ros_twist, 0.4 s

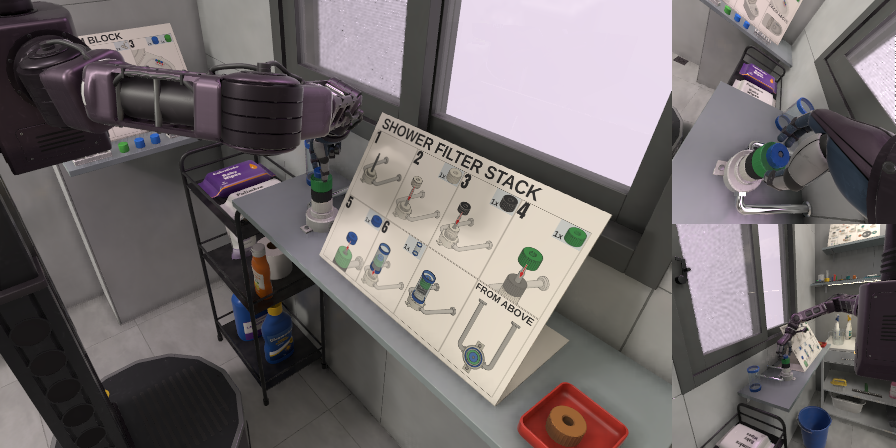R 459 -213 133, 0 -1 -100, 40 91 -1, 41, tips 13 13 104, 20 66 105, 5 66 105, -8 34 55, -18 33 50. Base. Camera -23 -885 587, 50 65 -58, 79 -61 -1

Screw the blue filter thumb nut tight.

twist: {linear: {x: 0.001, y: 0.003, z: 0.002}, angular: {x: 0.02, y: -0.01, z: 1.25}}
gripper: {position: 0.041}
thumb: {thumb_x: 0.000, thumb_y: 0.000, thumb_z: 0.000}
index: {index_x: 0.000, index_y: 0.000, index_z: 0.000}
middle: {middle_x: 0.000, middle_y: 0.000, middle_z: 0.000}
ring: {ring_x: 0.000, ring_y: 0.000, ring_z: 0.000}
little: {little_x: 0.000, little_y: 0.000, little_z: 0.000}
cmd_vel: {linear: {x: 0.000, y: 0.000}, angular: {z: 0.000}}
